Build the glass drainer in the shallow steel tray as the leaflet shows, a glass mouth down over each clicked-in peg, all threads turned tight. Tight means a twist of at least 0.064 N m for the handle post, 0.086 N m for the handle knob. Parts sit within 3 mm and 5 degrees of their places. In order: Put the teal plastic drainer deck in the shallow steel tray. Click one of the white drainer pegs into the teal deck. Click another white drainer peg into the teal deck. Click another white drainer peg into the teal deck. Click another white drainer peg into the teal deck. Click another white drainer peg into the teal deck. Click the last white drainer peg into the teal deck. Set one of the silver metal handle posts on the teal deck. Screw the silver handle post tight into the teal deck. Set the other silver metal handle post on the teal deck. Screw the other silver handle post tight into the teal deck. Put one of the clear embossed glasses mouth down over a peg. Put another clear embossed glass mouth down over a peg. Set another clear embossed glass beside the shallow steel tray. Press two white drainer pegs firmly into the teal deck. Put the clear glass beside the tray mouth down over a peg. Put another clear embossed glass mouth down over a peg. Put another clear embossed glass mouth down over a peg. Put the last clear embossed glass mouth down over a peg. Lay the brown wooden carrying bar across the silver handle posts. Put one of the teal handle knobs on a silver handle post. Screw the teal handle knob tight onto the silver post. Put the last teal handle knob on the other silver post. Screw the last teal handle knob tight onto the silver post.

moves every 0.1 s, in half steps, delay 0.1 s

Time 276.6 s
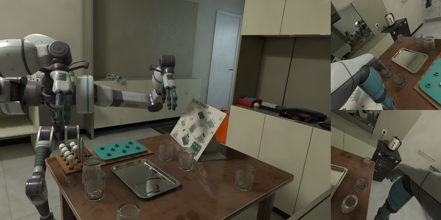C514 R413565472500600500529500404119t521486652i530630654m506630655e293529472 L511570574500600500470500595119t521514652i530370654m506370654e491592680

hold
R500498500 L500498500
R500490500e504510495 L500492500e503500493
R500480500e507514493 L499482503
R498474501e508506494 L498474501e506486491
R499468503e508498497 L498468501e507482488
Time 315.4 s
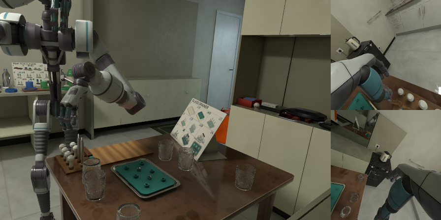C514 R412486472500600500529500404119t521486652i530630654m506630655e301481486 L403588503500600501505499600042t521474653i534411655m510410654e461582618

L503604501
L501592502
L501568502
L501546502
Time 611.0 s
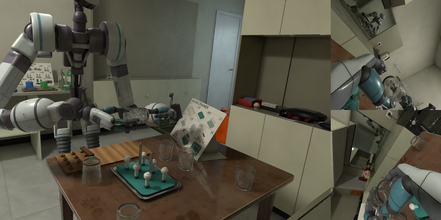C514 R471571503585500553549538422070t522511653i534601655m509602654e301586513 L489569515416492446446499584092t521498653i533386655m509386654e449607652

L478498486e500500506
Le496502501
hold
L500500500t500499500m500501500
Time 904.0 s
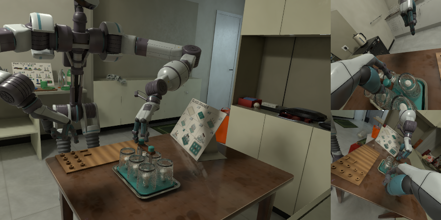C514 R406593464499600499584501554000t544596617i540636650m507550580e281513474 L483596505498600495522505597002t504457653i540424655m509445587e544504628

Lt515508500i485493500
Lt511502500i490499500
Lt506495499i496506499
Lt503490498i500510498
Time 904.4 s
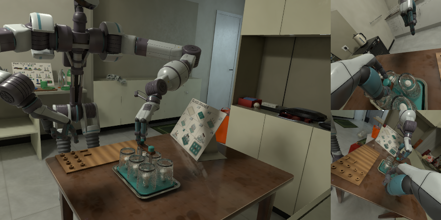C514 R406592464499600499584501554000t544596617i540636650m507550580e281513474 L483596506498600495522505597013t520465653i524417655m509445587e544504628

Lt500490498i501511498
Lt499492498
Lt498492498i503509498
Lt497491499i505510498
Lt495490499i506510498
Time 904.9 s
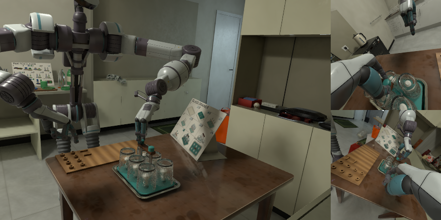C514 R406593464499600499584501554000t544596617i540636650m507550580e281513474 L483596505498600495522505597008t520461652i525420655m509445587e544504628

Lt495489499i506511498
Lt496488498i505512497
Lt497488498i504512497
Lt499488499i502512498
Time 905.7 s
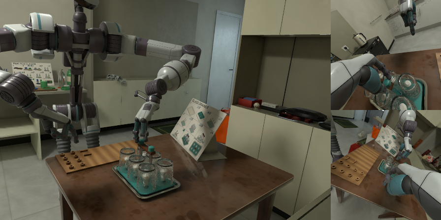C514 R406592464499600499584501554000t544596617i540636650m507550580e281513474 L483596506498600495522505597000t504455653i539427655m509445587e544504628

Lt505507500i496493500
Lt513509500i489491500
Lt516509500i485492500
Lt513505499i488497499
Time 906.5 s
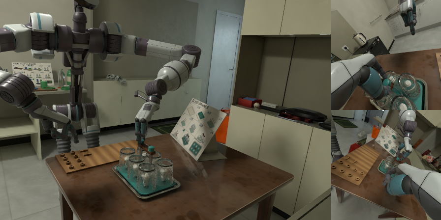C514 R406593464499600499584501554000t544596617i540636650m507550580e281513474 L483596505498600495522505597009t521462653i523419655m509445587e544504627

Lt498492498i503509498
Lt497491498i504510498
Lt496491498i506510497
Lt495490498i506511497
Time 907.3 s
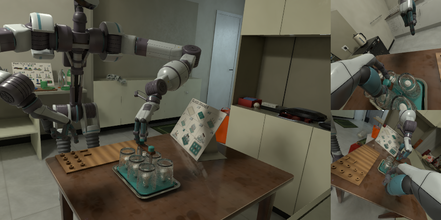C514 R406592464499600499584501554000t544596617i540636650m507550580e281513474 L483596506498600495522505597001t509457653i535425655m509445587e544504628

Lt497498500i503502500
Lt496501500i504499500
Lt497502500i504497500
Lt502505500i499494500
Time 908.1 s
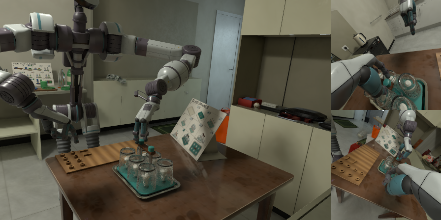C514 R406592464499600499584501554000t544596617i540636650m507550580e281513474 L483596506498600495522505597012t515464653i530417655m509445587e544504628

Lt504494499i496507499
Lt502490498i500511498
Lt499491499i501510499
Li502509498
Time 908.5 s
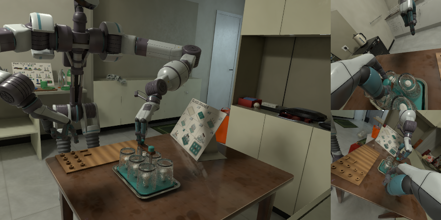C514 R406593464499600499584501554000t544596617i540636650m507550580e281513474 L483596505498600495522505597008t522461652i524420654m509445587e544504627

Lt497492498i503509498
Lt496491498i504510497
Lt495490498i505510497
Lt495489499i506511498
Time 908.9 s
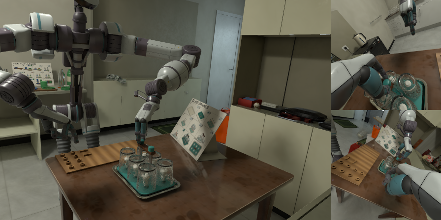C514 R406593464499600499584501554000t544596617i540636650m507550580e281513474 L483596505498600495522505597007t517460653i527421655m509445587e544504627

Lt496488499i506512498
Lt497487499i504512498
Li501511498
Lt496497500i502503500
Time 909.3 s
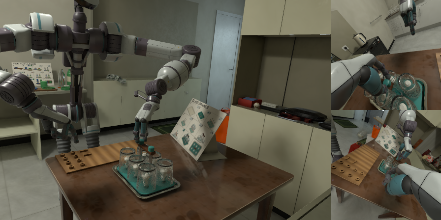C514 R406592464499600499584501554000t544596617i540636650m507550580e281513474 L483596506498600495522505597000t508456653i536426655m509445587e544504628

Lt496500500i504500500
Lt495501499i504498499
Lt499503499i501496499
Lt506507500i495492500
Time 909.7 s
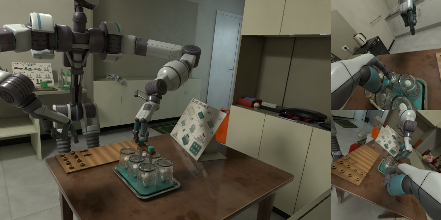C514 R406593464499600499584501554000t544596617i540636650m507550580e281513474 L483596506498600495522505597000t503455653i540426654m509445587e544504628

Lt513510500i488491500
Lt516508500i485493500
Lt512503500i489498500
Lt507496499i495504499
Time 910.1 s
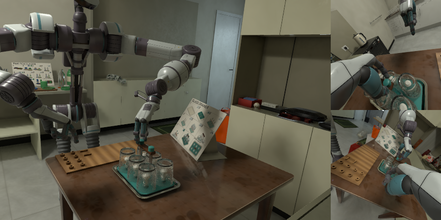C514 R406592464499600499584501554000t544596617i540636650m507550580e281513474 L483596506498600495522505597014t518465653i527417654m509445587e544504628

L500502500t503491499i499510499
Lt501490498i500511498
Lt499492499i501510499
Lt498492498i503509498
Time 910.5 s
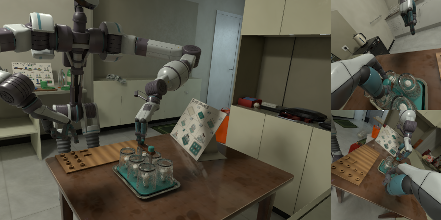C514 R406592464499600499584501554000t544596617i540636650m507550580e281513474 L483596505498600495522505597008t521461653i523420654m509445587e544504627

Lt496491498i504509498
Lt495490498i505510497
Lt495489498i506511497
Lt495488499i506512498
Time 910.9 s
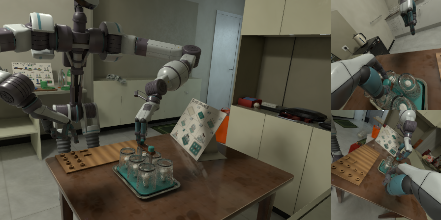C514 R406593464499600499584501554000t544596617i540636650m507550580e281513474 L483596506498600495522505597007t517460653i528421655m509445587e544504628

Lt495487499i505512498
Li503512498
Lt497487498i500511498
Lt498492498i501506498
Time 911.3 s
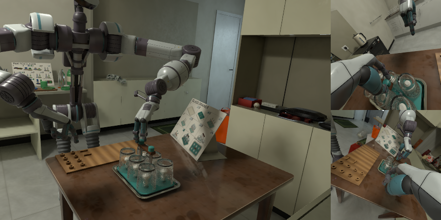C514 R405592464499600499584501554000t544596617i540636650m507550580e281513474 L482596506498600495522505598001t511457654i537427655m509445587e544504628

Lt494496498i502501499
Lt493500499i505498500
Lt496502499i502496500
Lt503507500i496492500
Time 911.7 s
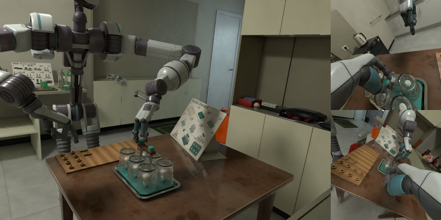C514 R406593464499600499584501554000t544596617i540636650m507550580e281513474 L483596506498600495522505597000t504456653i541427655m509445587e544504628

Lt512509500i489491500
Lt516508500i485492500
R500500500 Lt499499500i501501500
Lt501501500i498500500m500501503
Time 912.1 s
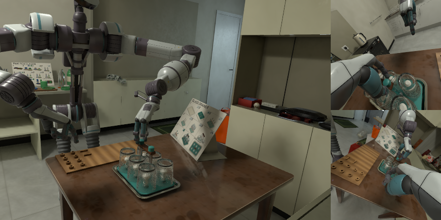C514 R406592464499600499584501554000t544596617i540636650m507550580e281513474 L483596506498600495522505597013t517464653i528417655m509445587e544504628

Lt505503500i494499500m500501506
hold
hold
L499498498
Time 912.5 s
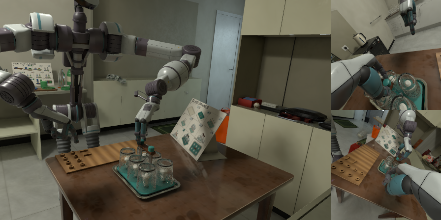C514 R406592464499600499584501554000t544596617i540636650m507550580e281513474 L483596506498600495522505597014t520466653i524417655m509446593e544504628

L501496497t501497500i500501500
Lt501494500i500504500
hold
Lt500495500i500504500
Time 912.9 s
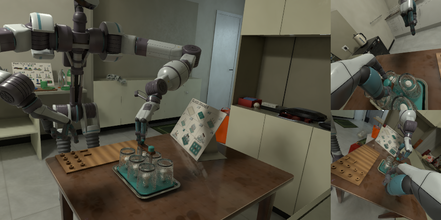C514 R406592464499600499584501554000t544596617i540636650m507550580e281513474 L483596505498600495522505597011t521463653i523419655m509446593e544504627

Lt500497499i500503499m500500499
Lt501489497i502511497m500500497
Lt502482494i503518494m500501496
Lt502480494i503520494m500500496
Lt502480494m500500496
Lm500500496
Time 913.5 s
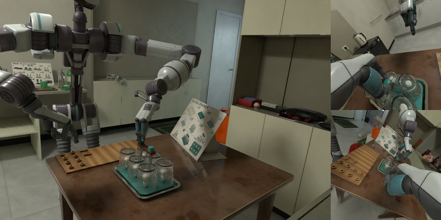C514 R406592464499600499584501554000t544596617i540636650m507550580e281513474 L483596505498600495522505597007t522461653i523421654m509446588e544504627

Lm500500496
Lm500500496
hold
Lm500500496
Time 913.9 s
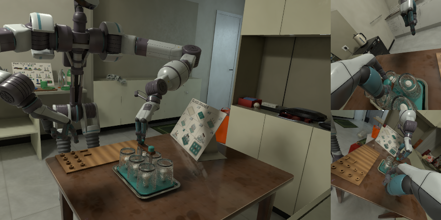C514 R406592464499600499584501554000t544596617i540636650m507550580e281513474 L483596505498600495522505597007t522461653i523421654m509446583e544504627

L500500500500506500500
L500500500500512500500
L499500498500514500500m500499498
L499500498500514500500
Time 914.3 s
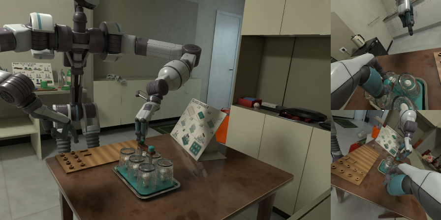C514 R406592464499600499584501554000t544596617i540636650m507550580e281513474 L483596505498600495528505596007t523461653i523421654m509445580e545502627

L497500499500516500500
L497500499501516502500
L497498499501514502500
L497500499500514500500t499480494
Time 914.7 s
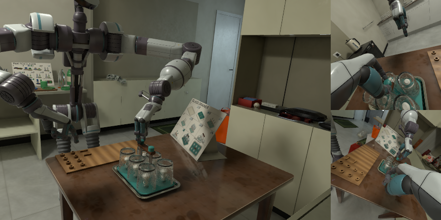C514 R406592464499600499584501554000t544596617i540636650m507550580e281513474 L483596505497600496538505592008t523461653i523421655m509445579e545499625

L497500499500516500500e499480485
L497498499500514500500
L499498498500508500500
hold
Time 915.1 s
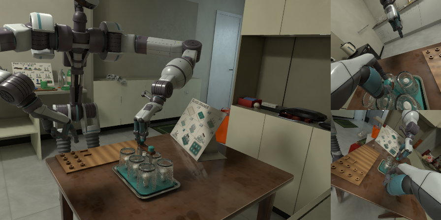C514 R406593464499600499584501554000t544596617i540636650m507550580e281513474 L483596505497600496546505589008t523462653i523421654m509445579e545496623

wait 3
L499500496
hold
L498500494
hold
hold
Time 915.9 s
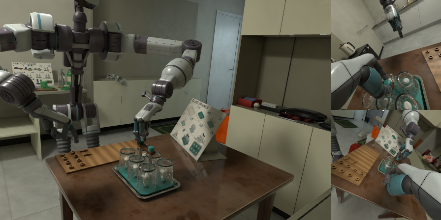C514 R406592464499600499584501554000t544596617i540636650m507550580e281513474 L483596505497600496546505589008t523462654i523422654m509445579e544496622

hold
L501500496
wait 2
L500500494
L502500493t497479493m500499499
hold
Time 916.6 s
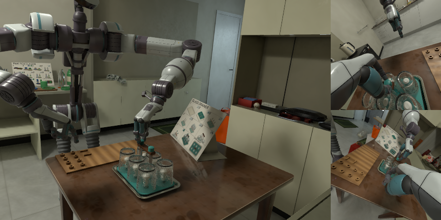C514 R406592464499600499584501554000t544596617i540636650m507550580e281513474 L483596504497600496546505589008t523462654i523422654m509444579e544496622

hold
L500498500t498484495i502514496
L499498503t499495499i501505499
Lt500501500i500500499
Li500500499
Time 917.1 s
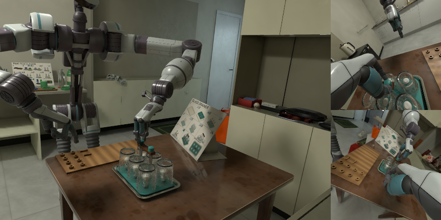C514 R406592464499600499584501554000t544596617i540636650m507550580e281513474 L483596504497600496546505589010t523463654i523421655m509444578e545496622

L501498502t500501500i500499500
L501494502
L500476500t500503500i500498500
L500456500t499507500i499494500m500501504e503476508
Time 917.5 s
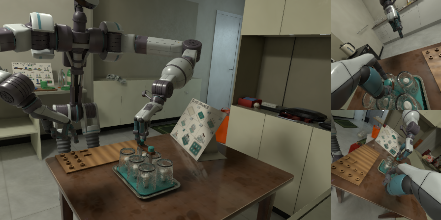C514 R406592464499600499584501554000t544596617i540636650m507550580e281513474 L483595505497600496546505589012t523464654i523419655m509444578e545496623

L500452500m500501507e503472508
L500460500m500499508
L500476500t499502499m500500508
Lm500500505
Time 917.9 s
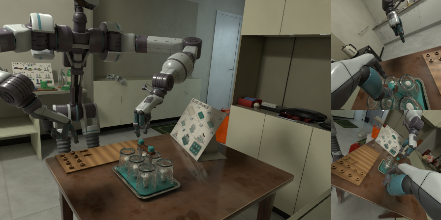C514 R406592464499600499584501554000t544596617i540636650m507550580e281513474 L483585505497600496546505589022t522471654i522413655m509444586e545491625

Lt499500500m500500503
Lm500500502
Li500499500m500501503
Lt500504501i501493502m499500506
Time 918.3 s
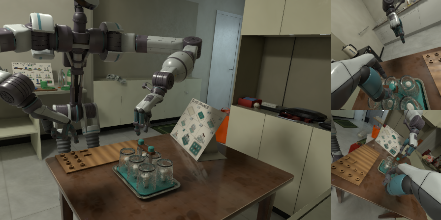C514 R406593464499600499584501554000t544596617i540636650m507550580e281514474 L483585505497600496546505589022t521471653i522413655m509445590e545491625

Lt500517502i500481502m499499525
Lt500531501i507467501m497473551
Lt500534498i510466497m500435555
Lt500526496m500436535
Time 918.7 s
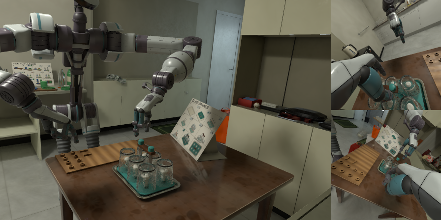C514 R406592464499600499584501554000t544596617i540636650m507550580e281514474 L483585505497600496546505589064t521494656i526385657m506434632e545491625

Lt500514497i505491498m503453512
Lm502478500
hold
L500500500500502500500t500495501i501502500m501500499
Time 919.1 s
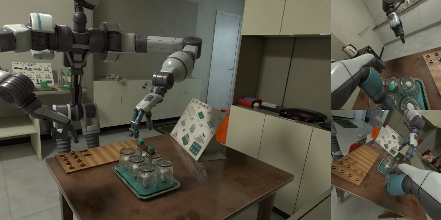C514 R406592464499600499584501554000t544596617i540636650m507550580e281514474 L483585505497600496546505589119t521513652i533371654m509372655e545491625

L502500495500508500500t500491501i501506501m500507500
L506502487502518499500t500489501i500509501m500510500
L512502481501528497500t500489500i500510500m500511500
L517504475503536497500t500490500i500510500m500511500
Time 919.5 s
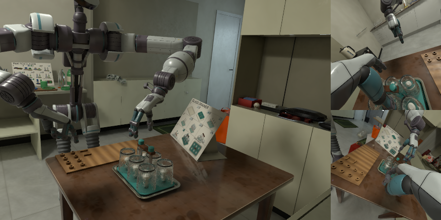C514 R406592464499600499584501554000t544596617i540636650m507550580e281514474 L484586503497600497554504584104t522503653i534379655m509379654e545492622

L518504472503542497500t500490500i500510500m500511500
L515506471503544497500t500489500i500510500m500511500
L513508476502540499500t500489500i500511500m500511500e490522455
L510512481502532499500t500489500i500511500m500511500
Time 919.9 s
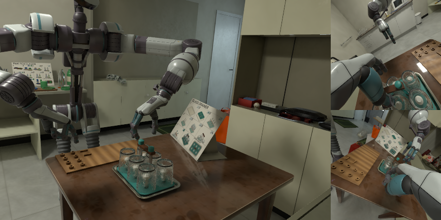C514 R406593464499600499584501554000t544596617i540636650m507550580e281513474 L488586497499600499577501563077t522490653i534393655m509393654e543497612

L506518487501518497500t500490500i500511500m500511500
L502532495t500491500i500511500m500511500
L503522497t500491500i500511500m500510500
L504508499500500500500t500493500i500505500m500505500
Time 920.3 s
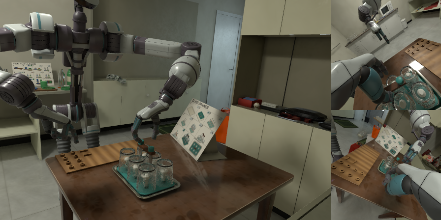C514 R406593464499600499584501554000t544596617i540636650m507550580e281513474 L489591495500600500584500554051t522478653i534406655m509407654e542500608

Lt500498500i500504500m500503500
Lt500502500i500501500m500500501
Lt500497499i500504499m500503499
L499510503t500498500i500501500m500501500
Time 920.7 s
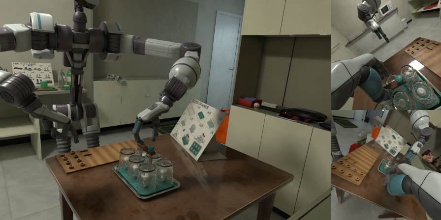C514 R406592464499600499584501554000t544596617i540636650m507550580e281513474 L489592495500600500584500554042t522475653i534412655m509411655e542500608

L499526504499498498500t500495499i500502499m500503499
L499536504t500500501i500498500m500499500
L501534502i500499500
L501530502e499510496
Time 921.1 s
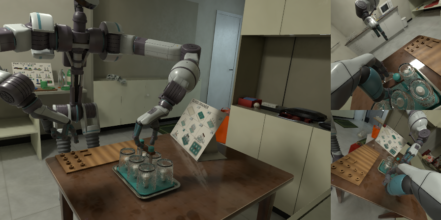C514 R406592464499600499584501554000t544596617i540636650m507550580e281513474 L489598496500600500584500555040t521472653i534412654m509412654e542504608

L501526502e499506496
L500516500
Lt500500499
hold
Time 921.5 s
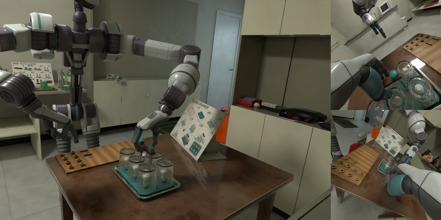C514 R406592464499600499584501554000t544596617i540636650m507550580e281513474 L489602496500600500584500555040t521472653i534412654m509411654e541505607

Lt500497499
Lt500495500i500504500m500504500
Lt500496500
Lt500497500i500504500m500504500
Lt500497500i500504500m500504500
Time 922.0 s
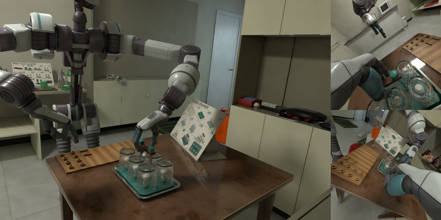C514 R406592464499600499584501554000t544596617i540636650m507550580e281513474 L489602496500600500584500555033t522468653i534416654m509415654e541505607

Li500504500m500504500
Lt500497500i500504500m500504500
Lt500497500i500504500m500504500
Lt500497500i500505500m500504500
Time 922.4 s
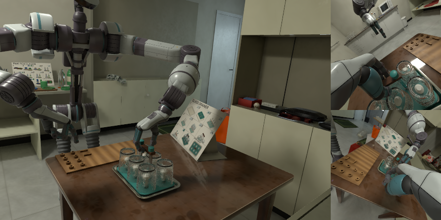C514 R406592464499600499584501554000t544596617i540636650m507550580e281513474 L489602496500600500584500555026t522465653i534420655m509419654e541505607

Lt500497500i500499500m500499500
Lt499496500
Lt500498500i500503500m500502500
Lt501489497i499509498m500508498
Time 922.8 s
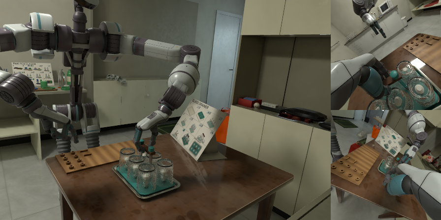C514 R406592464499600499584501554000t544596617i540636650m507550580e281513474 L489602496500600500584500555023t522462653i534419655m509419654e541505607

Lt502478493i498515496m499513496
Lt503473490i498516495m499514494
hold
Lt503473490i498516495m499514494
hold
L500500500
hold
L500496500
L500490500
